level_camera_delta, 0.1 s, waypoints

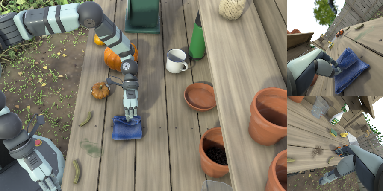R -237 837 375, 0 100 0, 71 0 -71, 81, tips 13 -10 103, 18 89 104, 3 90 105, -11 90 102. L -14 989 693, 4 92 -40, -8 40 91, 0, tips 12 -29 105, 14 -42 105, 6 -38 53, -9 -36 47. Camera 1909, 3 77 64, 100 -5 0

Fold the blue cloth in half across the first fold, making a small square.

R500500500500500500500 L500500500500500500503t500506499i498488500m500502507r500500505
